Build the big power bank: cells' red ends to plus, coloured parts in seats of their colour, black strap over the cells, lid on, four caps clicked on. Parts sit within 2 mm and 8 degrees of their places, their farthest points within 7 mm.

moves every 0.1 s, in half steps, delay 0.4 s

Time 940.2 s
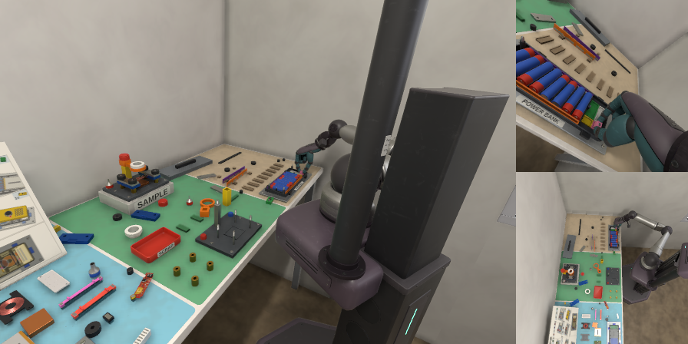C524 R556614517498600503412497547001t516536624i516559625m507545563r490543556l478542551e638571438

R499500498t500504499i501496499
Rt500501500i500499500
Rt500498500i500502500
R499500498t500496500i499504500
Rt500493500i499505500m500500502r500499502l500499501
R499496498t500492500i500505500m500498506r500497503l501497503
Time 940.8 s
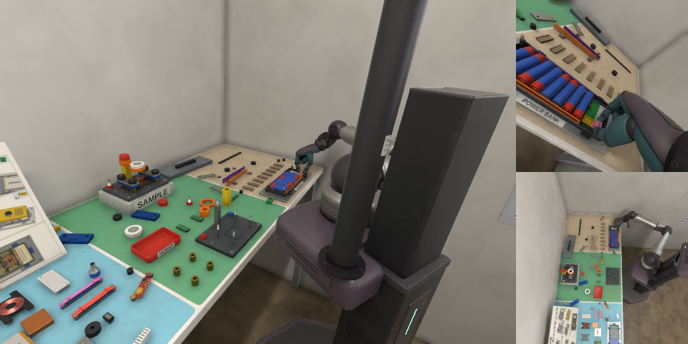C524 R556614517498600502412497547002t515536624i516559626m507545563r490543556l478542551e639572438

R499484498t500491501i500502500m500499504r500498506l501498505
R499466496t500491501m499499506r500499504e502488499
R493444492t499492501m499500505l500500502e499476504
R480430486498498501500t500498500m500500505r500500502l500500502e497466510
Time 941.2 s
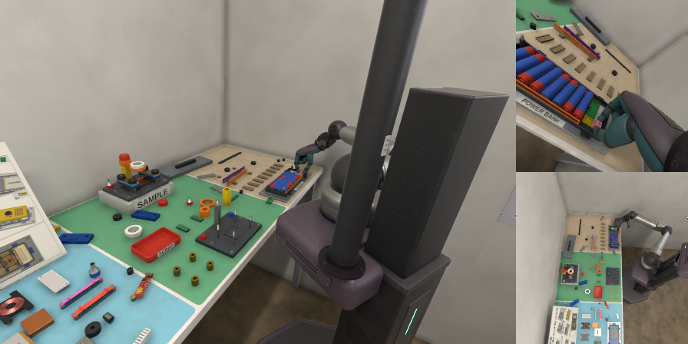C524 R556614518498600503412497547005t515534624i515564626m507545564r490542557l478541551e638572438

R453426470496498501500t500502500e492456518
R424434455496498501500t500504500m500500502r500500502e485454524
R402452440496496501500r500500502l500500502e479458531
R390472431496496501500r500500502e473466537
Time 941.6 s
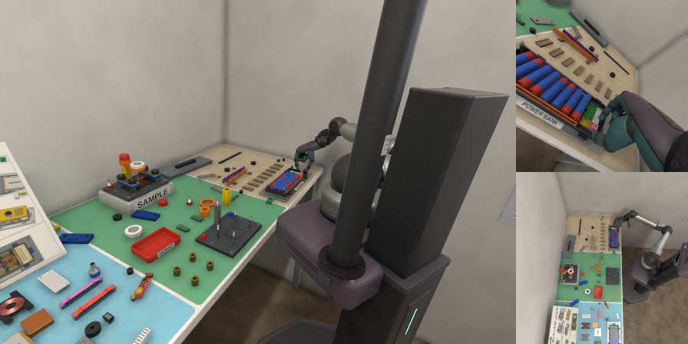C524 R555608517498600503412497547015t515525625i515565626m506544571r490541562l478539556e638568439

R387488428494496502500r500500502e470470541
R384494427l501500501e465468545
R385498429497498503500e456470550
R384498427497496503500e448472555
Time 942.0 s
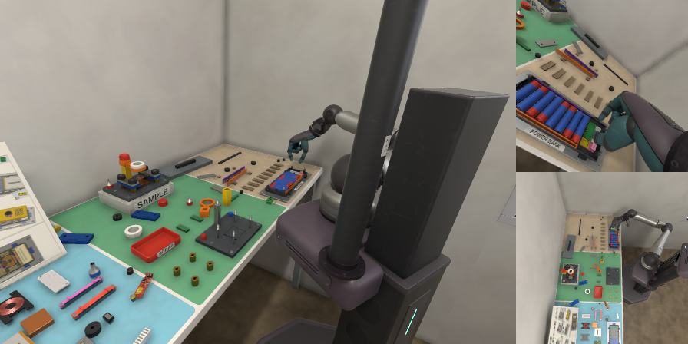C524 R542597509498600500411498545011t515529624i515565626m506543574r490540564l478539558e635560444

R384498427495496504500e440470558
R384498427e431468561
R385500429496496501500e423466562
R385500429496496501500e412464562
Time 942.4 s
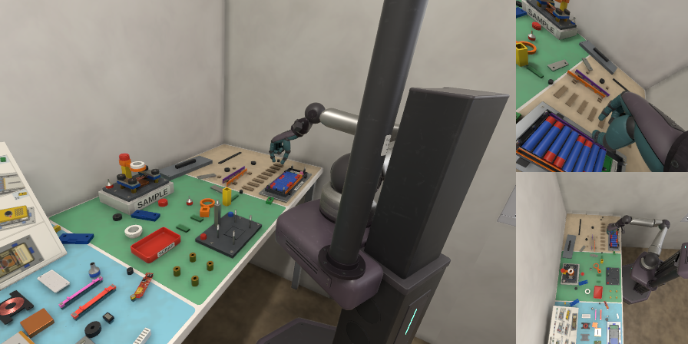C524 R522596497497600498410498544011t515529625i515565626m506543574r490540566l479539559e628555453

R385500429494496502500e405468560
R384498427e395470557
R384498427497498503500e389476553
R387498428497496503500e385478546
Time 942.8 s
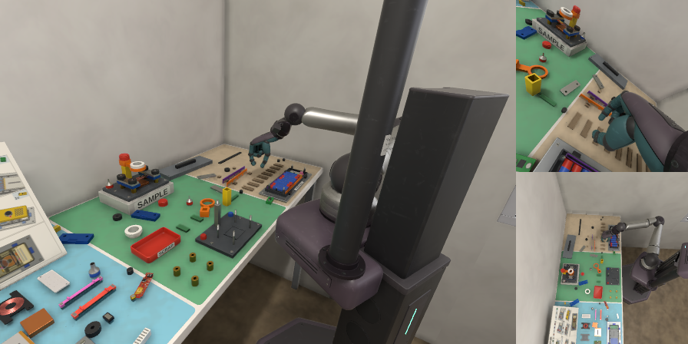C524 R501596484496600495409498542011t515529625i515565626m506543574r490541566l479539559e614548464

R387498428494496502500e378482540
R387498428e372484534
R385500429496498501500e372490527
R385498429497496503500e370492517
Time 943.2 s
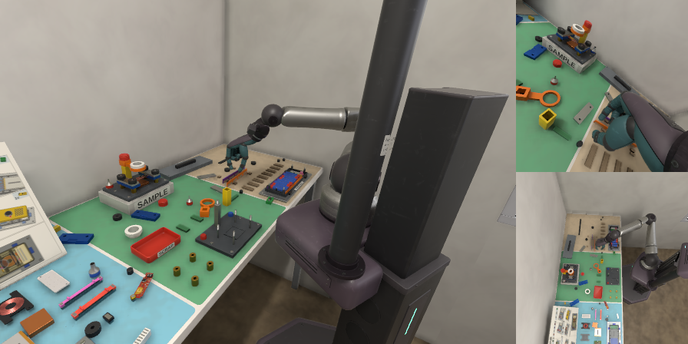C524 R480597472495600492408499540011t515529625i515565626m506543574r490541566l479539559e595544474

R387500428495496504500e369498509
R387498428e368500501
R387498428496498501500e368502493
R387498428496496501500e371504485
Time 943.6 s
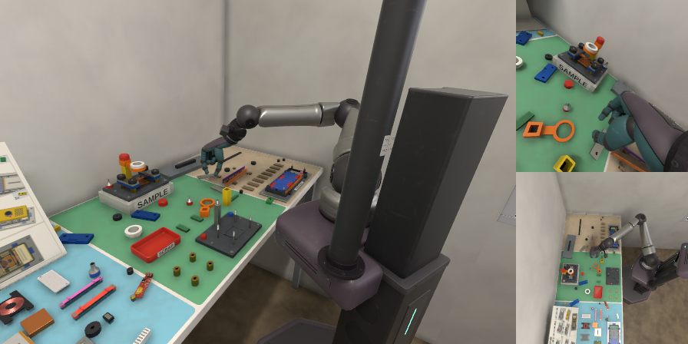C524 R460597459495599489408499538011t515529625i515565626m506543574r490541566l479539559e572541479

R387498430496496501500e375508477
R387498430495496504500e376510469
R387500430e379512461
R387498428495498504500e381516454
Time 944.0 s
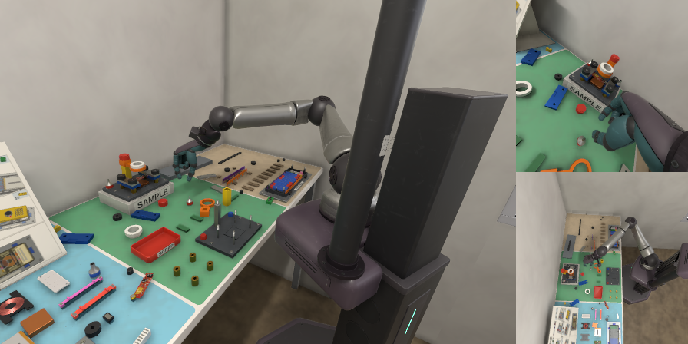C524 R439597447494599486407500536011t515529625i515565626m506543574r490541566l479539559e549541478

R387498430496498501500e385516446
R387498430496498501500e388518438
R387498430497496503500e392518431
R387498430495496504500e396526425
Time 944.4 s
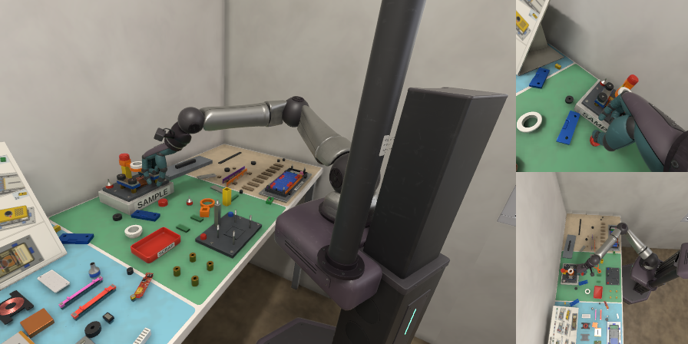C524 R418597434494598483406500534011t515529625i515565626m506543574r490541566l479539559e527543472

R387498430e398524414
R387502430497498503500e401530404
R390512431497498503500e404536394
R395526434494498502500
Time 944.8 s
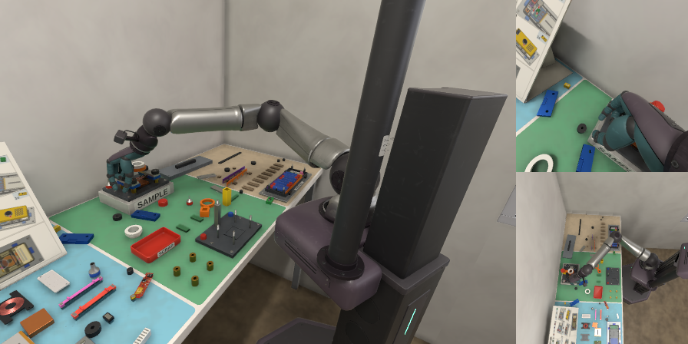C524 R398597422494598481405500532011t515529625i515565626m506543574r490541566l479539559e507546460

R412546445494498502500
R431562457497498503500
R460562476499498503500
R479550490499498503500
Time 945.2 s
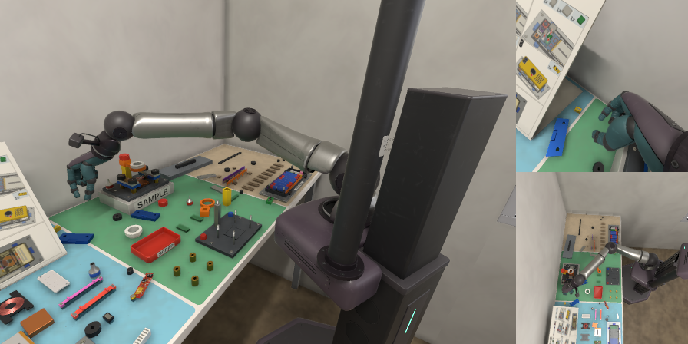C524 R377598409493597478405501531011t515529625i515565626m506543574r490541566l479539559e490552442

R495530498
hold
hold
hold
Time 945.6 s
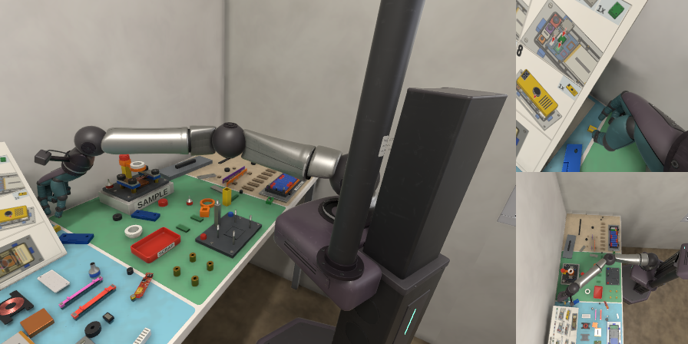C524 R366608402494597476404501529011t515529625i515565626m506543574r490541566l479539559e483559430

hold
hold
R504496501
R507496502
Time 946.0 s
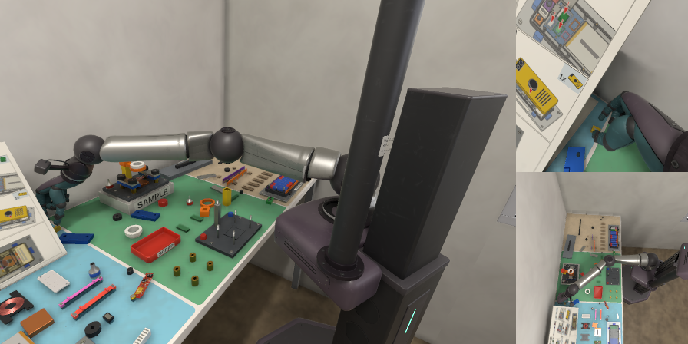C524 R365611402493597475404500529011t515529625i515565626m506543574r490541566l479539559e483560430

hold
hold
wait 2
R502512499
R502526499
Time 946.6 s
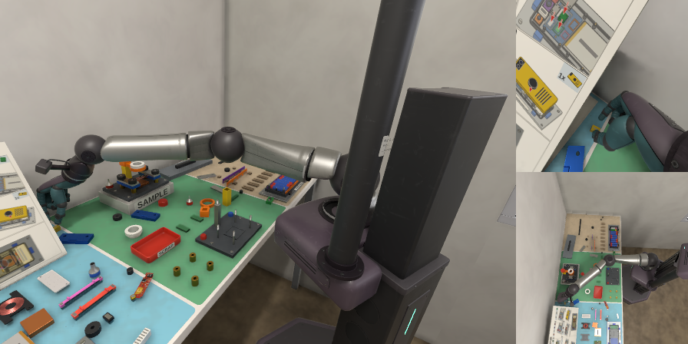C524 R366611402493597475404500529011t515529625i515565626m506543574r490541566l479539559e483560431

R504534499e499526498
R504528499
R504516501
R502506499
R502500499
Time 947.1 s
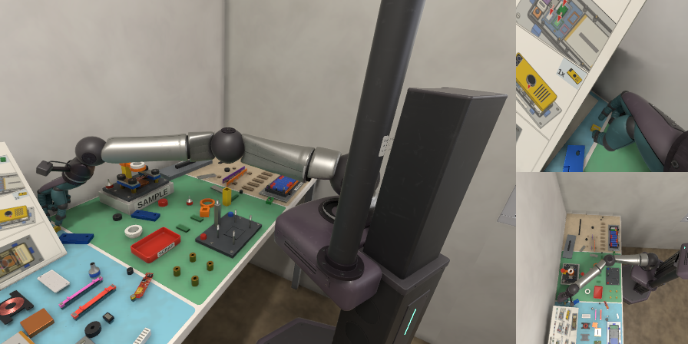C524 R365614402493597475404501529011t515529625i515565626m506543574r490541566l479539559e483562430

hold
hold
Rt500505500i501494500
hold
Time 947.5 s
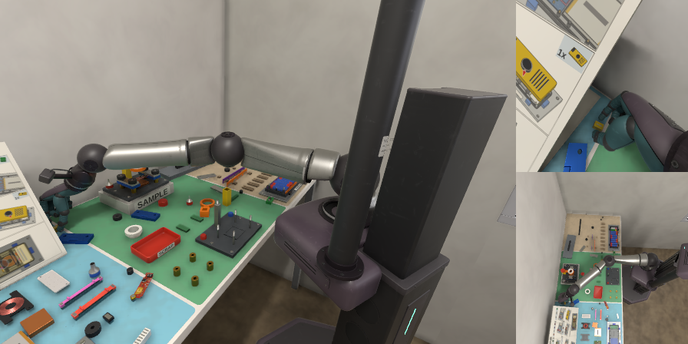C524 R365617402493597475404500529011t515529625i515565626m506543574r490541566l479539559e483564430

Rt500505500i500493500
Rt500505500i500494500
Rt500505500i501494500
Rt500503499i501496499
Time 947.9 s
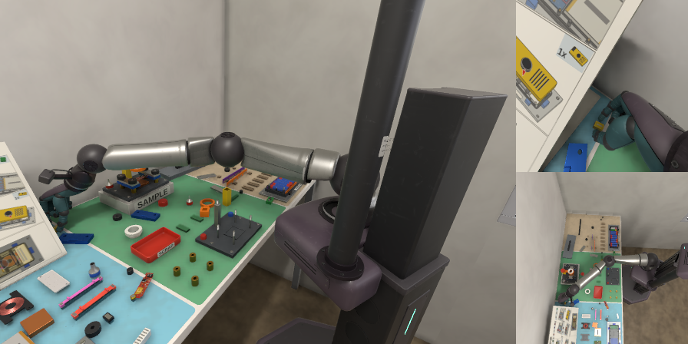C524 R365618402493597475404500529005t515532625i516561626m506544574r490541566l479539559e483564430

Rt500507497i501492496m500500498r500500498l500500498
Rt501509497i501490496m500500497r500500497
Rt501511497i501490497m500500497l501500497
Rm500500497r500500497
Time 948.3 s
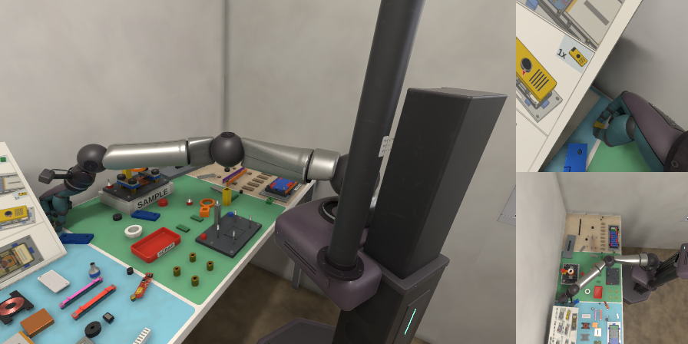C524 R365617402493597475404500529002t515534625i516558627m506544574r490541566l479539559e483564430

R504494499t501510497m500500497r500500497l501501497
R504480501m500500497r500500497
R505462502
R515434507501502502500m500500497r500500497l500500498
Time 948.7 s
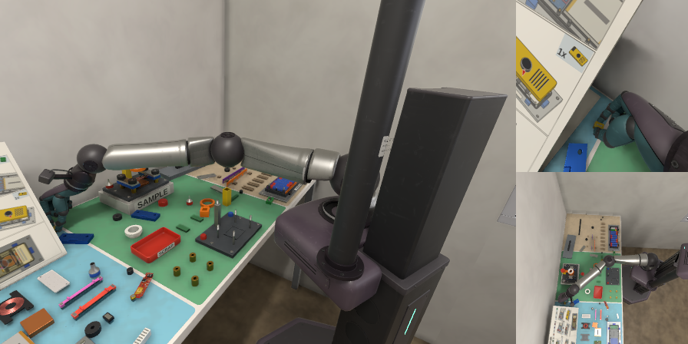C524 R365617402493597475404500529001t515535625i516557626m506544570r490540563l479539556e483564430

R528414513
R555410529500504500500e538452565
R578420544m500500497r499501498l500501499
R600444557
